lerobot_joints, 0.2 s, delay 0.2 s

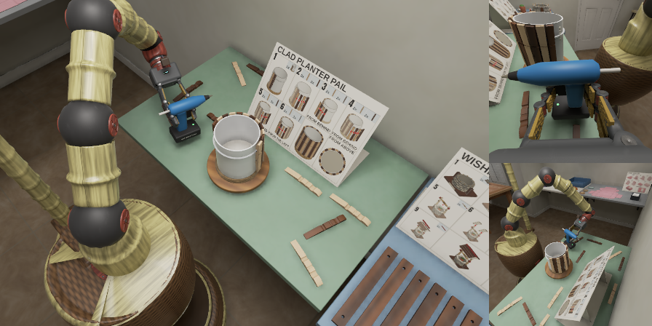R joints -42 39 10 90 -26 97 -25, 437 203 123, -27 -83 -49, -96 26 9, 54. Torso joints 122. Base. Camera 23 -472 1001, 40 38 -83, 69 -72 0
{"j1.pos": -41.9, "j2.pos": 38.6, "j3.pos": 10.1, "j4.pos": 89.6, "j5.pos": -26.0, "j6.pos": 97.4, "j7.pos": -25.1, "grip.pos": 41, "t1.pos": 122.5, "forward.pos": 0.0, "left.pos": 0.0, "turn_left.pos": 0.0}

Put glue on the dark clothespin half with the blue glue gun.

{"j1.pos": -44.4, "j2.pos": 49.4, "j3.pos": 6.4, "j4.pos": 74.7, "j5.pos": -37.7, "j6.pos": 98.4, "j7.pos": -33.7, "grip.pos": 40, "t1.pos": 122.6, "forward.pos": 0.0, "left.pos": 0.0, "turn_left.pos": 0.0}
